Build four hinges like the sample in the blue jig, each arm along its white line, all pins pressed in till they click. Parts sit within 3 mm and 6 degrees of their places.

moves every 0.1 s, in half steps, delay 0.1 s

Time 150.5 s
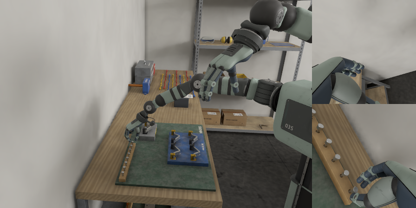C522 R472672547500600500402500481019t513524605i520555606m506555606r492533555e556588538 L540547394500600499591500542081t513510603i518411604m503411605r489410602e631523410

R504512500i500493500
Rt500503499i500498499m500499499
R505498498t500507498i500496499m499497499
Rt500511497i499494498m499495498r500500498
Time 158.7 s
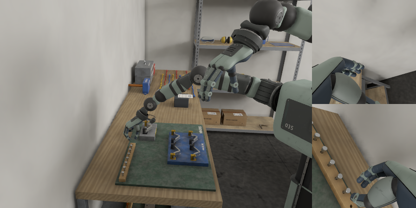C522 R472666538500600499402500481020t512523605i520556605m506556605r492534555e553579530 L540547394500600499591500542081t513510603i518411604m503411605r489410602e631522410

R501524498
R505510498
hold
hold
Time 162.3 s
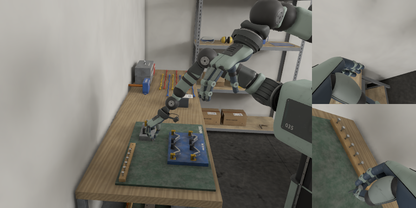C522 R506661538499600500403499475004t513532604i520548605m506550605r492535547e563553533 L540547394500600499591500542081t513510603i518411604m503411605r489410602e631523410

R606498498500494500500
R608498498500492500500
R608498498498492499500
R605498499498494499500
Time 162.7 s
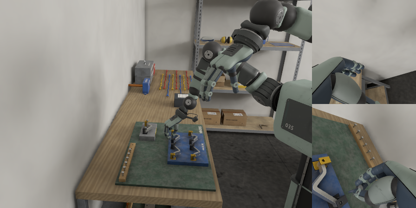C522 R526660538499600500404499471004t513532604i520548605m506550605r492536547e567549536 L540547394500600499591500542081t513510603i518411604m503411605r489410602e631523410

R601498498499494502500
R593498497499494502500
R571502499500496500500
R545504500
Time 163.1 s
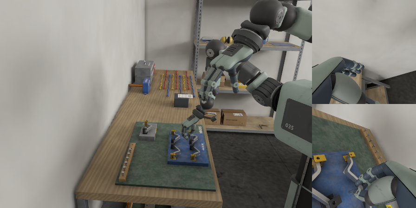C522 R549660538498600499406498467004t513532604i520548605m506550605r492536547e572549545 L540547394500600499591500542081t513510603i518411604m503411605r489410602e631523410

R523504500500498500500
hold
hold
hold
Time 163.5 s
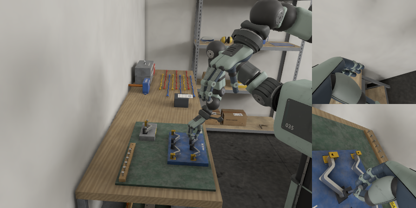C522 R553661538498600499406498466004t513532604i520548605m506550605r492536547e573550547 L540547394500600499591500542081t513510603i518411604m503411605r489410602e631523410

hold
hold
hold
R503500499
hold
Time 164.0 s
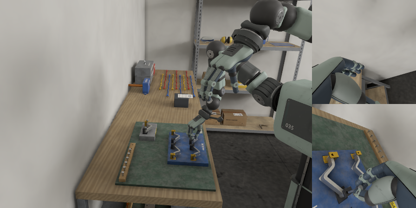C522 R553661538498600499406498466004t513532604i520548605m506550605r492536547e573550547 L540547394500600499591501542081t513510603i518411604m503411605r489410602e631523410

Rt499508497
hold
hold
R504500500
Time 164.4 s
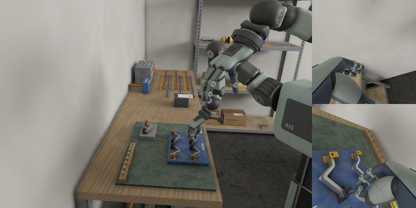C522 R553661538498600499406498466004t512532604i520548605m506550605r492536547e573550547 L540547394500600499591500542081t513510603i518411604m503411605r489410602e631523410

R503504499500498500500
R503506499
R503508499
R503508499
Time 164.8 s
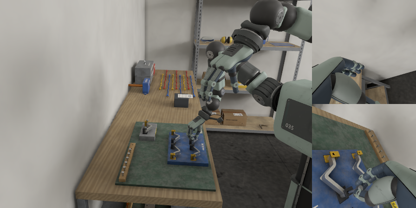C522 R553662538498600499406498465004t512532604i520548605m506550605r492536547e572551548 L540547394500600499591500542081t513510603i518411604m503411605r489410602e631523410

R503506499
hold
hold
hold
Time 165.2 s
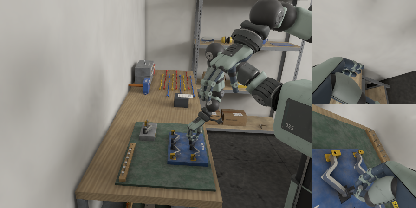C522 R553664538498600499406498465004t512532604i520548605m506550605r492536547e572552549 L540547394500600499591500542081t513510603i518411604m503411605r489410602e631523410

R504502500t500504499i500498500m500497499
R504506500t500501500i500499500m500499500
R502504501t500499500i500501500m500501500
hold
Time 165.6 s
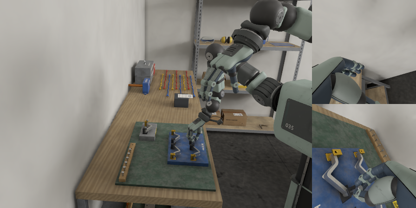C522 R553665538498600499406498465006t512531604i520548605m506550605r492536547e572553550 L540547394500600499591500542081t513510603i518411604m503411605r489410602e631523410

Rt500499500i500502500m500501500
Ri500502500m500502500
Rt500496500i500505500m500504500
Ri500504500
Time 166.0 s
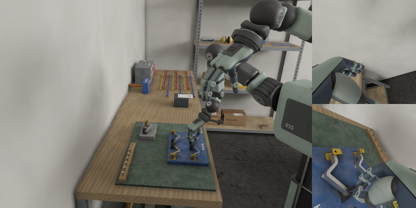C522 R553665538498600499406498465009t512529604i520550605m506552605r492536547e572553550 L540547394500600499591501542081t513510603i518411604m503411605r489410602e631523410

Rm500502500r500499502
Rt501498500m500499500r500499504
Rm500499500r500498505
R503496499t501498500i500501500m500501500r500499505
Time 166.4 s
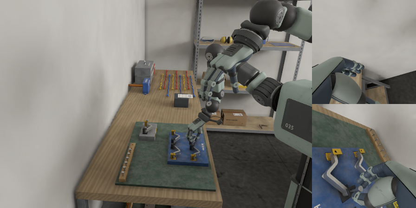C522 R553665538498600499406498465015t512526604i520554605m506554605r492534551e572553550 L540547394500600499591500542081t513510603i518411604m503411605r489410602e631523410

R503484499t500497500i500502500r500499504
R501470498r500500503
R486462497
R465460495
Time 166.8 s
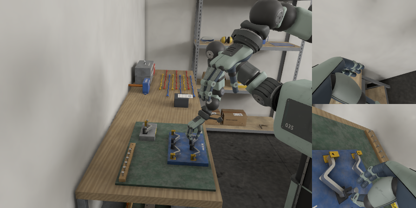C522 R552660538498600499406498465020t512523604i520555605m506555605r492534555e572548545 L540547394500600499591501542081t513510603i518411604m503411605r489410602e631523410

R437472491
R414488489
R402496488501500498500
R401498490
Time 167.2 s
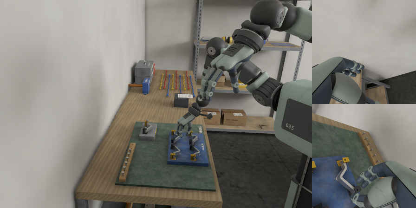C522 R534656536499600499406499465020t512523604i520555605m506556605r492534555e569545535 L540547394500600499591501542081t513510603i518411604m503411605r489410602e631523410

R402496488
R402496488
R402496488
R402496488
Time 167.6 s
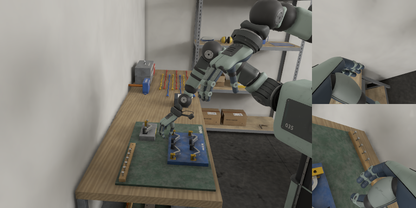C522 R514656533499600499406499465020t512523604i520555605m506556605r492534555e565548531 L540547394500600499591501542081t513510603i518411604m503411605r489410602e631523410

R400496487
R402496488502502501500
R402498488
R404500489500500500500
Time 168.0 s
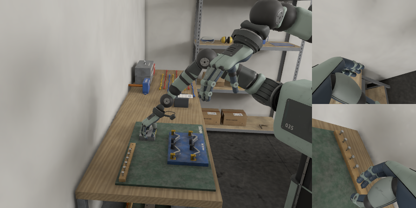C522 R492657531500600499406500465020t512523604i520555605m506556605r492534555e559555528 L540547394500600499591501542081t513510603i518411604m503411605r489410602e631523410

R411514492500500500500
R424528492
R450542496
R475548497
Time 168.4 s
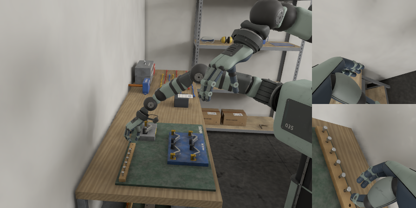C522 R472664528501600499406501465020t512523604i520555605m506556605r492534555e552577527 L540547394500600499591501542081t513510603i518411604m503411605r489410602e631522410

R492538499
R501524498
R505510498
hold
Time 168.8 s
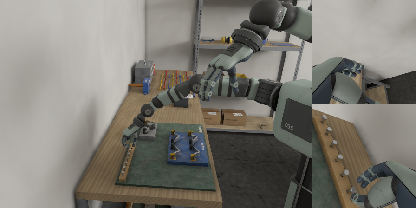C522 R471670528500600499406500465020t512523604i520555605m506556605r492534555e552584527 L540547394500600499591501542081t513510603i518411604m503411605r489410602e631522410

hold
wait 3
R503496497
hold
hold
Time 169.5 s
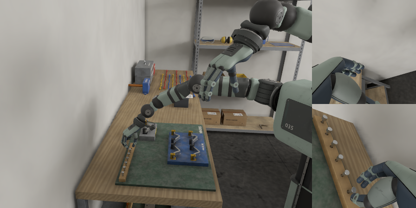C522 R471670528500600499406500465020t512523604i520555605m506556605r492534555e552585527 L540547394500600499591500542081t513510603i518411604m503411605r489410602e631522410

hold
R505506498
R504514500502500501500t500502500i500498500m500498500
R504516500t500505500i500495500m500495500
R505516498i500495500
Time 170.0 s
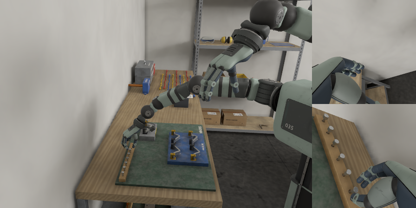C522 R471672528500600500406500465020t512523604i520555605m506555605r492534555e552586527 L540547394500600499591501542081t513510603i518411604m503411605r489410602e631522410

R505508498t500504500i500495500m500495500
R504502500t500504500i500495500m500495500
Rt500504500
Rt500502499i500498499m500499499
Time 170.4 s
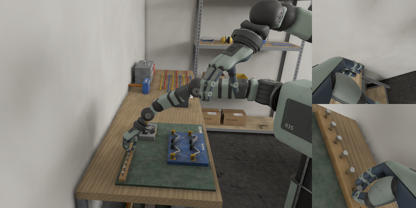C522 R471675528500600500406500465009t512528604i520549606m506549605r492534555e552589527 L540547394500600499591500542081t513510603i518411604m503411605r489410602e631522410

Rt501506498i499497499m499498499r500500499
Rt501510496i499496498m499496497r500500497
Rt501510497
Rt501508497
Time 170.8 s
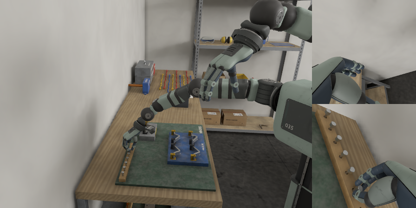C522 R471675528500600500406500465005t513530604i520548605m505548605r492534554e552589527 L540547394500600499591501542081t513510603i518411604m503411605r489410602e631522410

R505494498t501505499m500497499r500500498
R505480498r500500498
R505468498t500505499r500500498
R515466501t500506498r500500498
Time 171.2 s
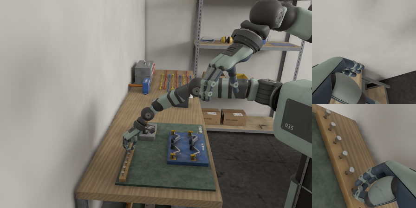C522 R471672528500600500406500465005t513530604i520547605m505548605r492534551e552585527 L540547394500600499591500542081t513510603i518411604m503411605r489410602e631522410

R529472507
R555478519
R578484530r500501498
R596486539
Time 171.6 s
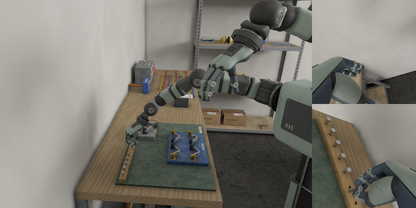C522 R479667531500600500406500465005t512530604i520547605m505548605r492534549e554572529 L540547394500600499591500542081t513510603i518411604m503411605r489410602e631522410

R603484539
R603484539t500507498m500496499r500501499
R603486539497500501500t501509498i499496499
R603488539t501510497i499495499m500495498
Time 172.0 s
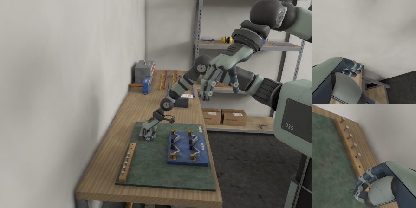C522 R500664541499600500406499465005t512530604i520547605m505548605r492535547e560560535 L540547394500600499591501542081t513510603i518411604m503411605r489410602e631523410

R603486539r500501499
R597486537500500500500i499494498m500494497
R593488536
R569494526
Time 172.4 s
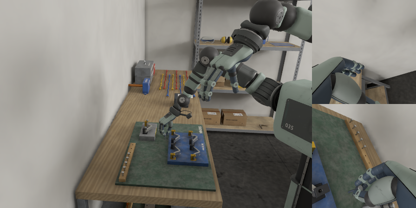C522 R521661550498600499406498466004t512531604i520547605m505548605r492536546e566554541 L540547394500600499591500542081t513510603i518411604m503411605r489410602e631523410

R545500517500500500500
R521502508
hold
R503498499
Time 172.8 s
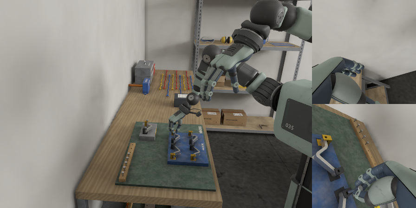C522 R529661553498600499406497466004t512531604i520547605m505548605r492536546e567554543 L540547394500600499591501542081t513510603i518411604m503411605r489410602e631523410

hold
hold
R503500499
R503504499
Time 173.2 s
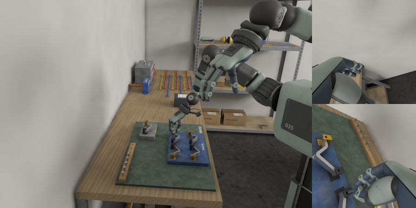C522 R529661553498600499406498466004t512531604i520547605m505548605r492536546e567554543 L540547394500600499591500542081t513510603i518411604m503411605r489410602e631523410

R503506499
R502508501
R502508501
R503506499
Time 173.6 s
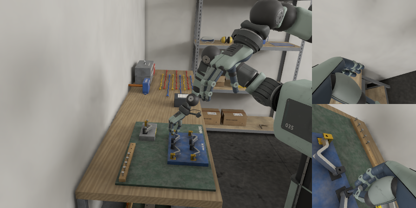C522 R529663553498600499406498466004t512531604i520547605m505548605r492536546e567555544 L540547394500600499591500542081t513510603i518411604m503411605r489410602e631523410

hold
hold
hold
R503504499t500505498i499498499m500497499
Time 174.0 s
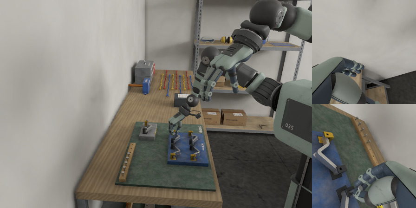C522 R529664553498600499406498466004t512531604i520547605m505548605r492536546e567556544 L540547394500600499591500542081t513510603i518411604m503411605r489410602e631523410

R503508499t500501500i500499500m500499500
Rt500499500i500501500m500501500
Ri500501500
Ri500501500m500501500
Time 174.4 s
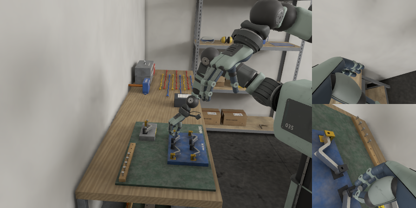C522 R529665553498600499406498466006t512529604i520547605m506548605r492536546e566557545 L540547394500600499591500542081t513510603i518411604m503411605r489410602e631523410

Rt500499500i500502500m500502500
Rt500496500i500505500m500505500
Rm500505500
Ri500504500r500499502
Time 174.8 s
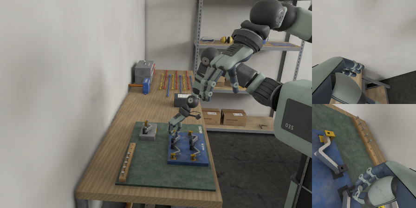C522 R529665553498600499406498466012t512527604i520551605m505552605r492536546e566557545 L540547394500600499591500542081t513510603i518411604m503411605r489410602e631523410

Rm500501500r500499504
Rt501500500r500499505
R503496499t501499500i500502500m500501500r500499505
R503484499t501498500r500499504
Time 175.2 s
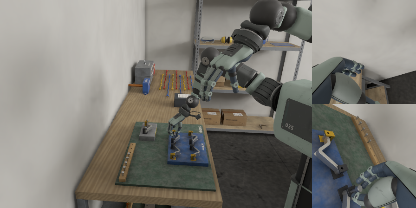C522 R529665553498600499406498466017t512525604i520554605m506554605r492535550e566557545 L540547394500600499591500542081t513510603i518411604m503411605r489410602e631523410

R501470496t500498500r500499504
R491460490
R475458482
R451472471501500498500
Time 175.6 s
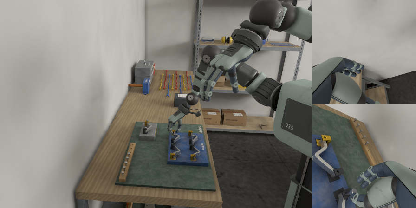C522 R527659552498600499406498466020t513523604i520555605m506555605r492534555e567551540 L540547394500600499591501542081t513510603i518411604m503411605r489410602e631523410

R428488458
R418496452
R418496452
R417496449
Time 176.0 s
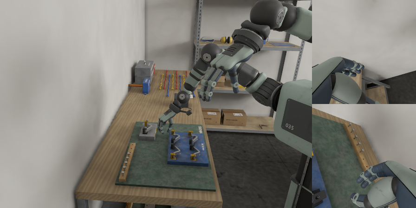C522 R511656543499600499406499466020t513523604i520555605m506555605r492534555e562552532 L540547394500600499591500542081t513510603i518411604m503411605r489410602e631523410

R419496450
R419496450500500500500
R419496450
R417498449
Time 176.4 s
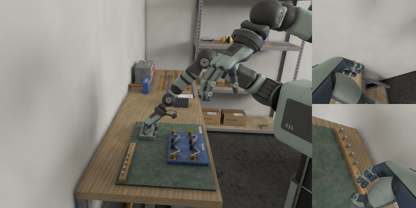C522 R495656533500600499406499466020t513523604i520555605m506555605r492534555e559556527 L540547394500600499591501542081t513510603i518411604m503411605r489410602e631523410

R416502451
R425516456502500501500
R439532464
R462544477
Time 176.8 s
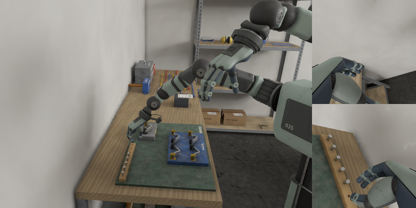C522 R476659522500600499406500465020t513523604i520555605m506555605r492534555e553567521 L540547394500600499591501542081t513510603i518411604m503411605r489410602e631523410

R482548487
R495536496
R503522499
R504510500
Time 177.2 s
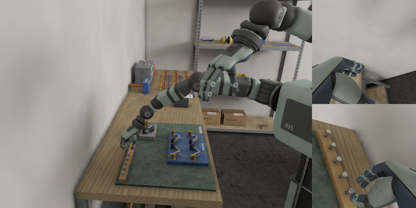C522 R470668519500600500406500465020t513523604i520555605m506555605r492534555e551581520 L540547394500600499591500542081t513510603i518411604m503411605r489410602e631522410

hold
hold
hold
R505506498500502500500
